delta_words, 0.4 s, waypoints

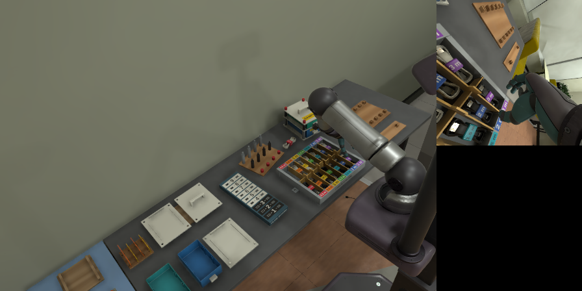R 486 1205 1227, 25 92 -31, 78 0 63, 52, tips 15 14 125, 24 84 126, 6 79 125, -10 40 66, -21 39 60. Base. Camera 1298, -8 66 74, 99 12 0

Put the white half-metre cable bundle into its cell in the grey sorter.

R left 42 up 8 away 29 tipaway 2 ccw 20 tipleft 2 close 14t500506500i500491500m500493500r500500500l500500499 B500500500
